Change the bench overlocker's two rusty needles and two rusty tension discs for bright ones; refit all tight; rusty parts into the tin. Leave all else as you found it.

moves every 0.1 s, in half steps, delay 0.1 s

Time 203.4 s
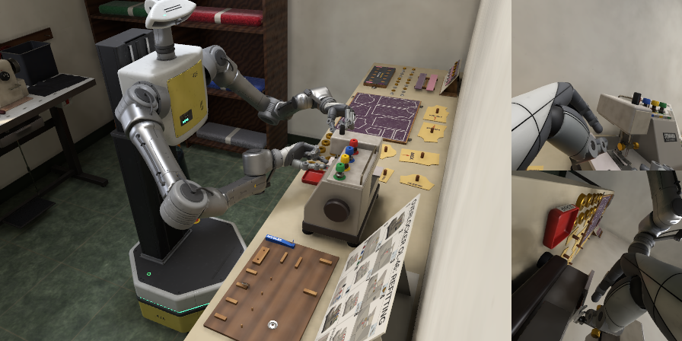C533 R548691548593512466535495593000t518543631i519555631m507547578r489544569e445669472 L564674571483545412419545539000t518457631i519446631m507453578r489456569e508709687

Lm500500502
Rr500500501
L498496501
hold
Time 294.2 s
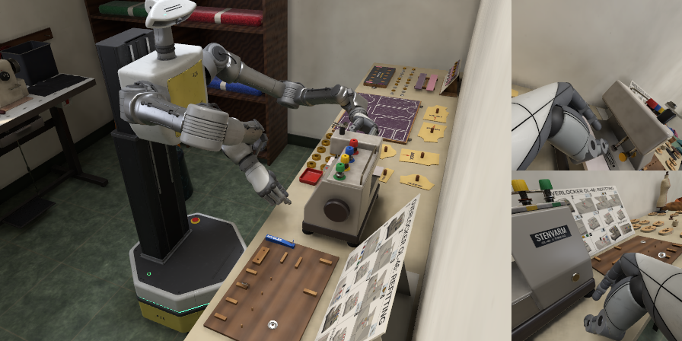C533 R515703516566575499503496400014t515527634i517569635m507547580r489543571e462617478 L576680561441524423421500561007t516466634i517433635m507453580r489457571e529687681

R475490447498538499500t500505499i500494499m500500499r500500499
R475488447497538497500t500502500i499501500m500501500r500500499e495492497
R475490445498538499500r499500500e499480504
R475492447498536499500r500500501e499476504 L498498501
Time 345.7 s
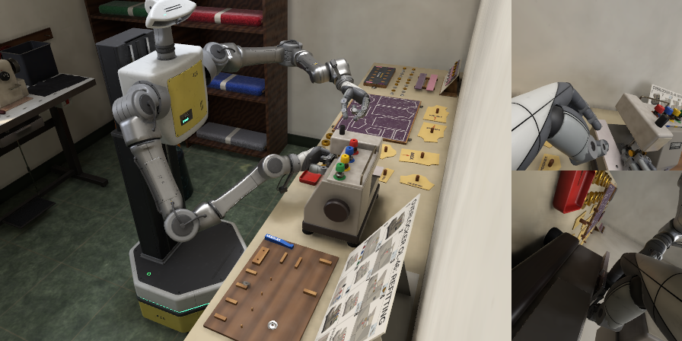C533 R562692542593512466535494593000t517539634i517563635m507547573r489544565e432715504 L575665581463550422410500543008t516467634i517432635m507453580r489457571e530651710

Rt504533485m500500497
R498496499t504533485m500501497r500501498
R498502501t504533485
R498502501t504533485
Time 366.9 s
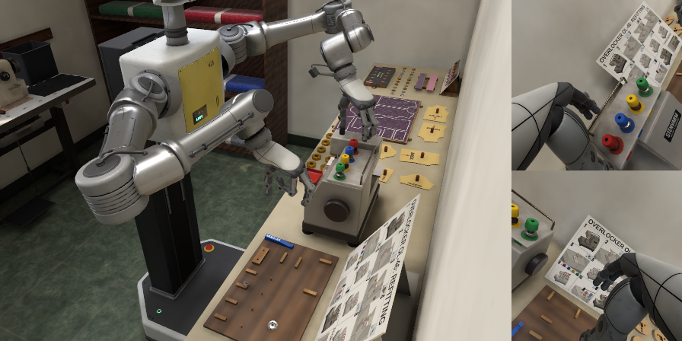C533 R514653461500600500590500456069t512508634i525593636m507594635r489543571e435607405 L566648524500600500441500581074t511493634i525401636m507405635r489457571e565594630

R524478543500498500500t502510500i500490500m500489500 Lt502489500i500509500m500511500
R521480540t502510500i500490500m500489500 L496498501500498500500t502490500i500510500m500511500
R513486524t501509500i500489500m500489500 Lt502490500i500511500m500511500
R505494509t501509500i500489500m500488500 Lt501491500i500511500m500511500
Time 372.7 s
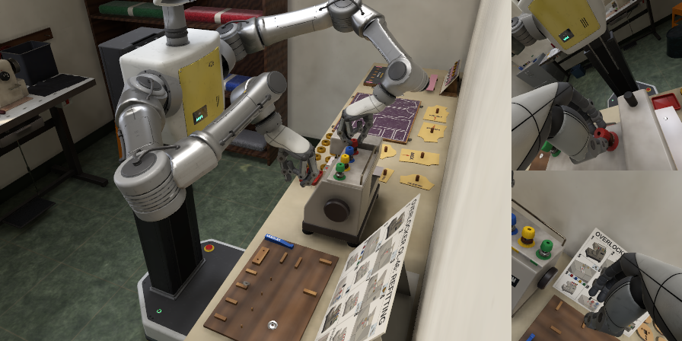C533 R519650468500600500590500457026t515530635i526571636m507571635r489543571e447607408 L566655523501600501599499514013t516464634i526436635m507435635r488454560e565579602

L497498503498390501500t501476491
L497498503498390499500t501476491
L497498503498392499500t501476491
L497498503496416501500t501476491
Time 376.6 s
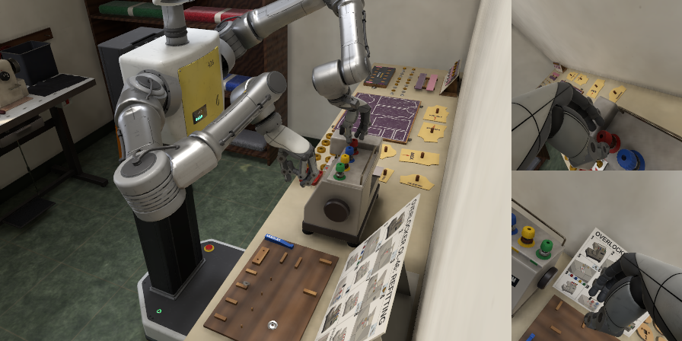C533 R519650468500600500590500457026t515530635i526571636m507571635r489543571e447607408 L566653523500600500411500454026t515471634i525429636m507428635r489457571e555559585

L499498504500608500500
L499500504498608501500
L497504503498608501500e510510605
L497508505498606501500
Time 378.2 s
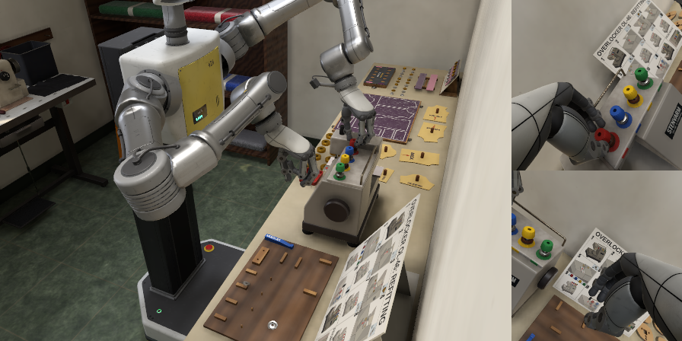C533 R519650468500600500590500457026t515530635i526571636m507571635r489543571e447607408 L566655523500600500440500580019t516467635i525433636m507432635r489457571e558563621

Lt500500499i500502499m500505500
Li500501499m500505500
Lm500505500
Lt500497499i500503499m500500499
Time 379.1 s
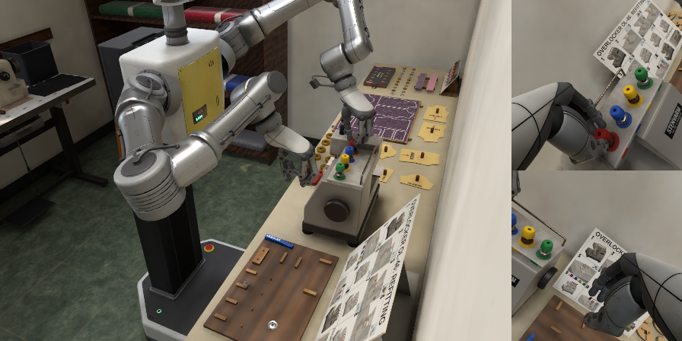C533 R519650468500600500590500457026t515530635i526571636m507571635r489543571e447607408 L566655524500600500440500580014t516466634i526435636m507436635r489457568e558563621

L496500501501442502500t501486496r500500497
L498498501500406500500t501485495i498509497m499507497r500500497
L498498499501392498500t501484495i497510497m499508497r500499497
L498498499501390498500t501482494i497511497m499509497r500499497
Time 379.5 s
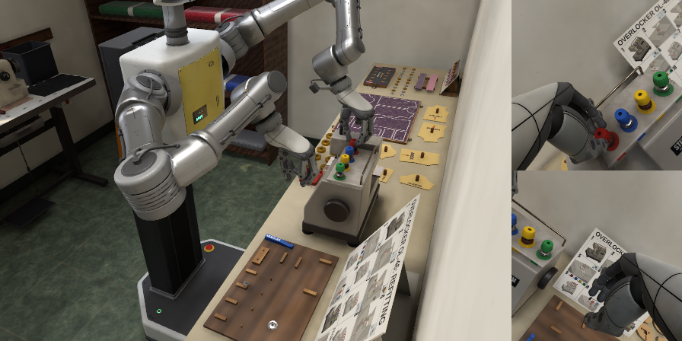C533 R519649468500600500590500457026t515530635i526571636m507571635r489543571e447607408 L566655524499600499410500543013t516465634i527435635m507436635r489457565e559561607

L500498500502390499500t502482494r500499497
L499498502502390499500t502481493r500499498e492510396
L499498502502388499500t502481493
L499498502502388499500t501481493m500507496r500498499
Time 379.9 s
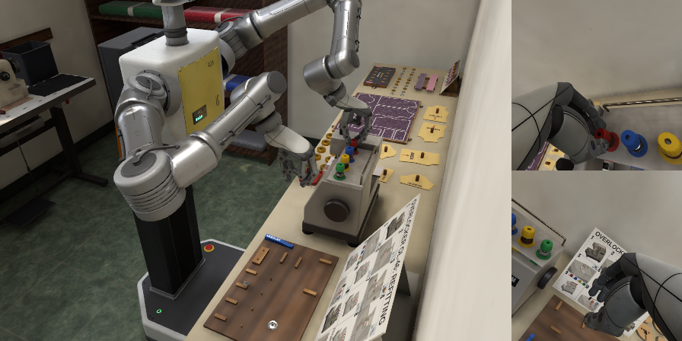C533 R519650468500600500590500457026t515530635i526571636m507571635r489543571e447607408 L566655524499600499407499464013t516466634i526436636m506437635r489455561e557563586

L499498502500390500500t501481494
L499498502500390500500t501481494i498510496e503540449
L499498502500390500500t501481494e501534458
L501498502500390500500t501481494
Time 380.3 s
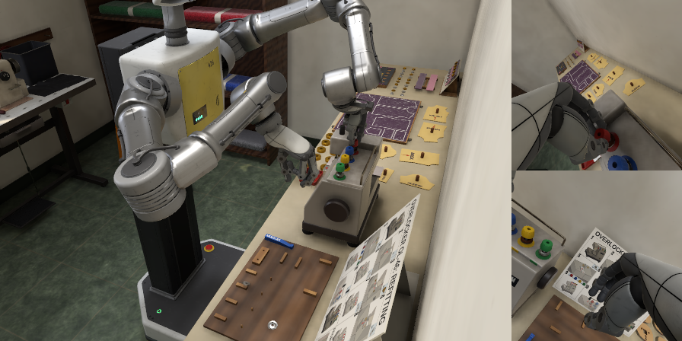C533 R519650468500600500590500457026t515530635i526571636m507571635r489543571e447607408 L565655523500600500463500407013t516465634i526436636m506437635r489453560e558570576

L501498502500390500500t501481494e511542489
L501498502500390500500t501482494
L499498502498390501500t501482494
L499498504498390501500t501482494i498511496
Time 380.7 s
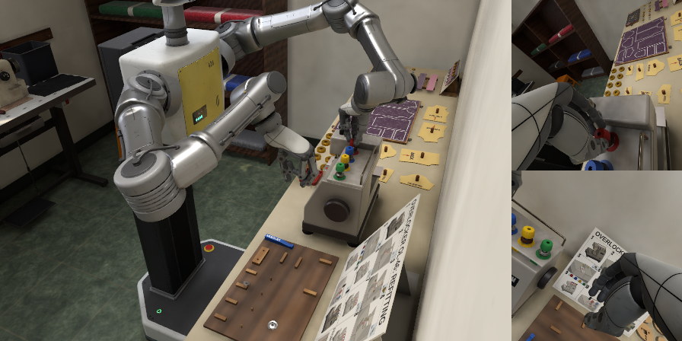C533 R519650468500600500590500457026t515530635i526571636m507571635r489543571e447607408 L565655523501600500543500410013t516465634i526435636m506437635r489453560e561578577

L499498504498390501500t501482494e522526550
L499498504498390501500t501482494
L499498504498390501500t500482494
L499498504498390501500t500482494
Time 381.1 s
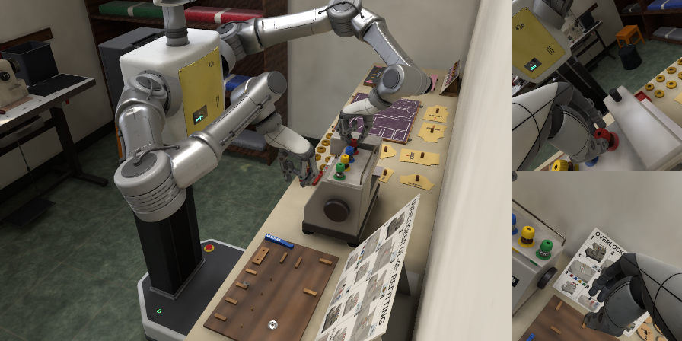C533 R519650468500600500590500457026t515530635i526571636m507571635r489543571e447607408 L565655523501600501595499470013t516465634i526435635m506437634r489453560e565581592

L499498504496390501500t500482494e507494595
L499498504496390501500t500482494
L499498502498390501500t500482494
L499498502498390501500t500482494
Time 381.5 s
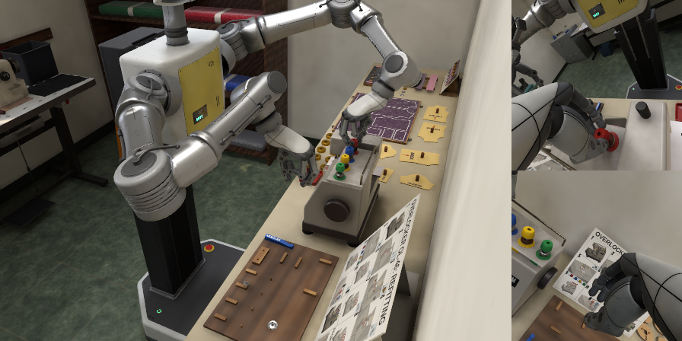C533 R519650468500600500590500457026t515530635i526571636m507571635r489543571e447607408 L566655523501600501587499549013t516465634i526435635m506437634r489453560e565578612

L499498502496390501500t500481494m500507497
L499498502496408501500t500482494
L499496502498448501500t500482494
Lt500482494
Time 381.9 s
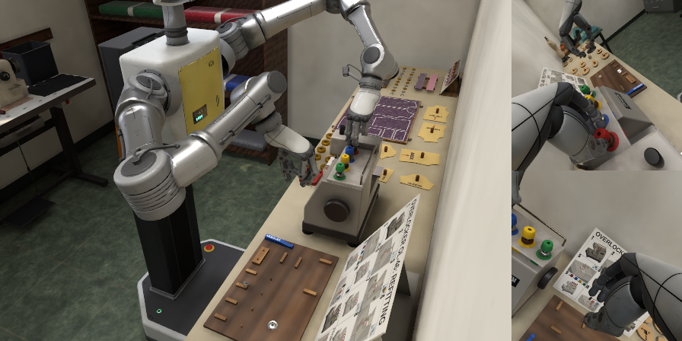C533 R519649468500600500590500457026t515530635i526571636m507571635r489543571e447607408 L566655523500600500534500594013t516465634i526435635m506437635r489453560e561570623

Lt500482494m500508497
L497498503498500499500t500482494
Lt500482494
Lt500482494
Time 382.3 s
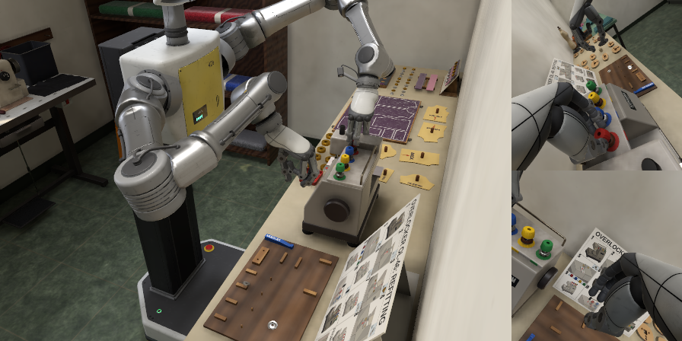C533 R519650468500600500590500457026t515530635i526571636m507571635r489543571e447607408 L566655523500600500531500595013t516465634i526435635m506437635r489453560e560570624

Lt500489497i499506498m500505498
Lt500498500i500501500m500501500
Lt500501500i500499500m500499500
hold
Lt500500499i500499500m500499500
Lt500501500i500499500m500499500
Lt499504500i500496500m500496500
Li499495500m500495500
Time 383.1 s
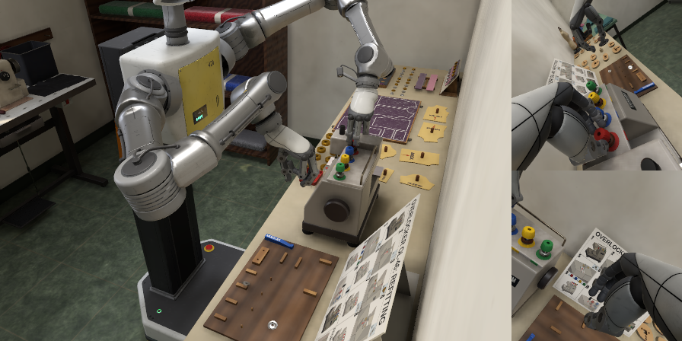C533 R519650468500600500590500457026t515530635i526571636m507571635r489543571e447607408 L566655524500600499532501595019t516468634i526432636m506434635r489453560e560570624

Li500497500m500495500
Lt500501500i500498500r500501503
L500496500500518500500t500499500r500501506e506510486
L500492500502560499500
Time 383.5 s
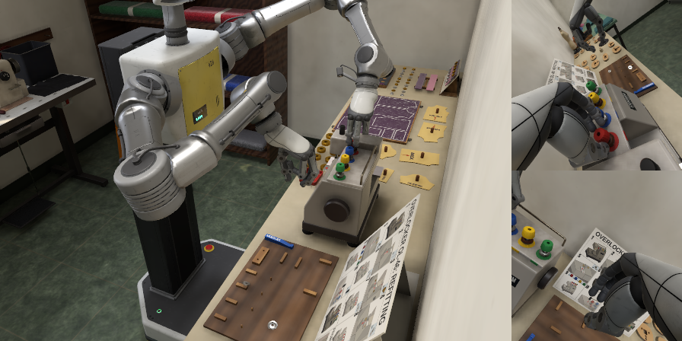C533 R519650468500600500590500457026t515530635i526571636m507571635r489543571e447607408 L566654524500600500536500593026t515471634i526429636m506429635r489454563e561570623

L500490500502594499500r500501506
L498490501500606500500r500502505
L498490501500610500500r500502504
L498492501500610500500m501499500
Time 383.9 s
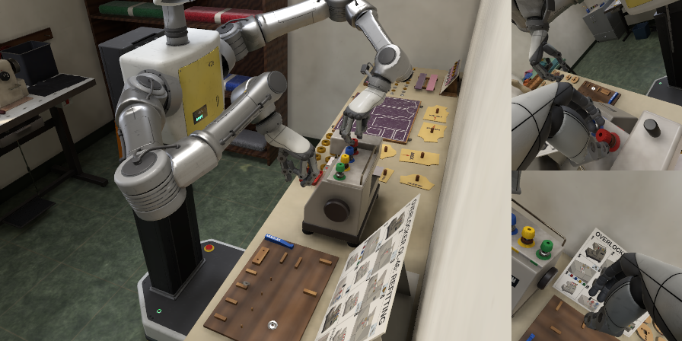C533 R519650468500600500590500457026t515530635i526571636m507571635r489543571e447607408 L566653524501600499590500543025t515470634i526428636m506429635r489456570e565579610

L496496499502608499500r500500501e502518387
L496498499502610499500r500500501
L496498501504610499500
L498498501504610499500
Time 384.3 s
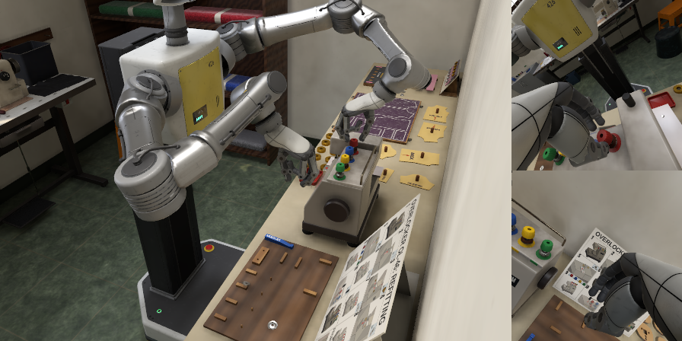C533 R519650468500600500590500457026t515530635i526571636m507571635r489543571e447607408 L566653523500600499593500464026t515470634i526428636m507428635r489457571e565581589

L498498501501610498500e478486419
L499496502501610498500
L497496503501610498500e471458446
L497498503501610498500e466444458
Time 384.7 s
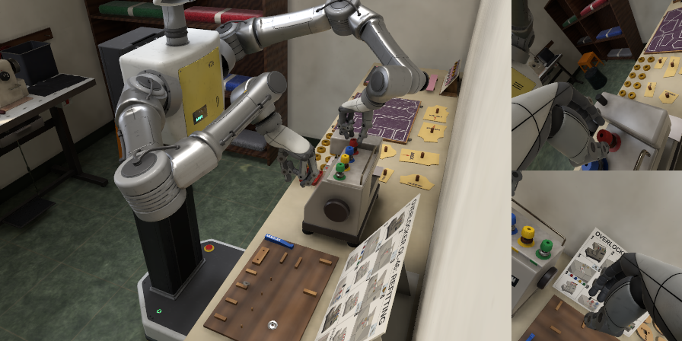C533 R519650468500600500590500457026t515530635i526571636m507571635r489543571e447607408 L566653523499600499537499407026t515470634i526428636m507428635r489457571e560575577

L499496502501610498500
L501496504501610498500
L501498504501608498500e487458512
L499498504499610498500
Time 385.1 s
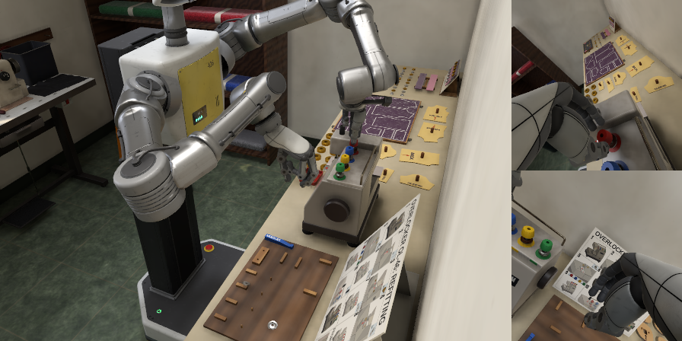C533 R519650468500600500590500457026t515530635i526571636m507571635r489543571e447607408 L566653523499600500458500409026t515470634i526428636m507428635r489457571e555565576

L499496502499610498500
L499496502499610498500
L499498502499608498500
L499498502500608500500
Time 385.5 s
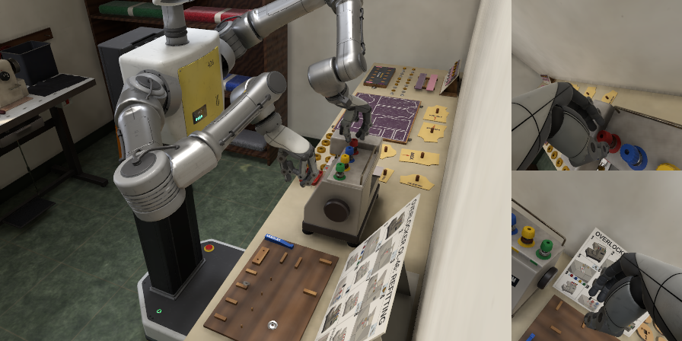C533 R519650468500600500590500457026t515530635i526571636m507571635r489543571e447607408 L566653523500600500405500469026t515470634i526428636m507428635r489457571e555558589

L499500502498608501500
L499504504498608501500
L499508504498608501500
L497508505498604501500
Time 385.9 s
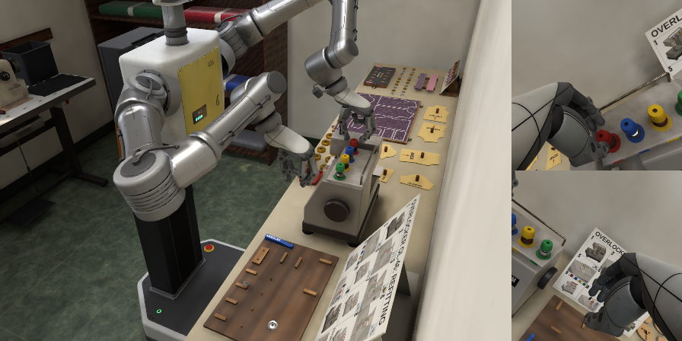C533 R519650468500600500590500457026t515530635i526571636m507571635r489543571e447607408 L566654523500600501412499548026t515470634i526428636m507428635r489457571e558560610

L499506504498590501500e503526578
L501502502496554501500
hold
hold
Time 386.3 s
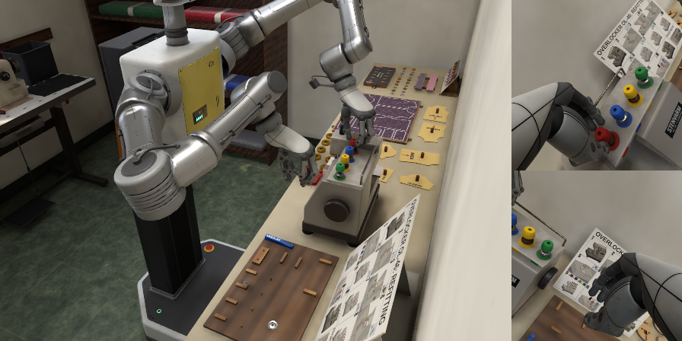C533 R519650468500600500590500457026t515530635i526571636m507571635r489543571e447608408 L566655524501600500441500581026t515470634i526428636m507428635r489457571e558563621

hold
Lt500498500i500503500m500502500
Lt501496500i500506500m500505500
Lt501496500
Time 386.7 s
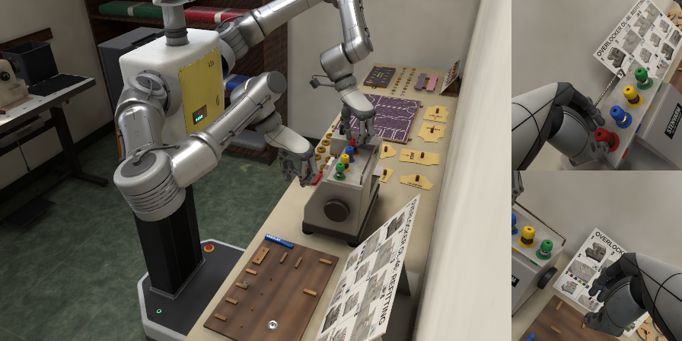C533 R519650468500600500590500457026t515530635i526571636m507571635r489543571e447608408 L566655524500600500440500580022t515468634i526431636m507430635r489457571e558564621

Lt501496500i500506500m500505500
Lt500501500i500506500m500505500
Li500501500m500505500
Lm500505500
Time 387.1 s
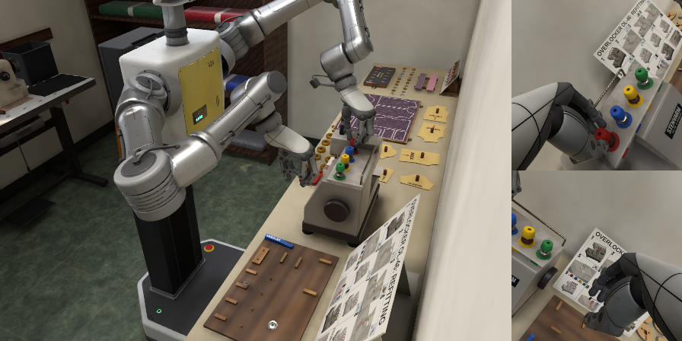C533 R519650468500600500590500457026t515530635i526571636m507571635r489543571e447608408 L566655523500600500440500580017t515468634i526435636m507435636r489457571e558564621

Lt501492498i499505498m499502498
Lt501486496i498509497m499505497r500500497
Lt502483495i498511497m499506496
Lt501486496i498510497r500500497
Lt501487496r500500497
